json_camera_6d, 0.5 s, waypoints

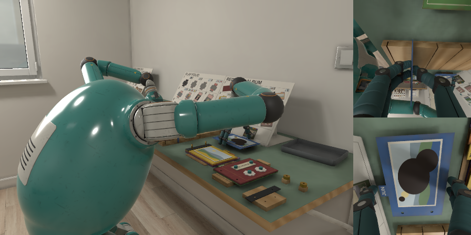R 258 96 1111, 0 97 24, -85 13 -52, 126, tips 0 -81 142, 12 79 144, -12 80 143. L -73 8 1227, 35 87 -34, 85 -14 51, 0, tips 0 6 145, 12 -7 146, -12 -7 146. Base. Camera 378, 0 -97 -24
{"right": {"position": [0.258, 0.096, 1.111], "rotation": [0.533, 0.199, -0.822, -0.846, 0.125, -0.518], "gripper": 0.126, "thumb": [0.000, -0.081, 0.142], "index": [0.012, 0.079, 0.144], "middle": [-0.012, 0.080, 0.143]}, "left": {"position": [-0.073, 0.008, 1.227], "rotation": [-0.395, 0.469, 0.790, 0.851, -0.137, 0.507], "gripper": 0.000, "thumb": [0.000, 0.006, 0.145], "index": [0.012, -0.007, 0.146], "middle": [-0.012, -0.007, 0.146]}, "base": [0.000, 0.000, 0.000]}

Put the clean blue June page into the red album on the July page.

{"right": {"position": [0.252, 0.040, 1.093], "rotation": [0.594, 0.191, -0.781, -0.804, 0.140, -0.578], "gripper": 0.126, "thumb": [0.000, -0.081, 0.143], "index": [0.012, 0.079, 0.144], "middle": [-0.012, 0.080, 0.143]}, "left": {"position": [-0.064, -0.017, 1.213], "rotation": [-0.453, 0.481, 0.751, 0.841, -0.049, 0.539], "gripper": 0.000, "thumb": [0.000, -0.018, 0.129], "index": [0.012, 0.012, 0.136], "middle": [-0.012, 0.012, 0.136]}, "base": [0.000, 0.000, 0.000]}
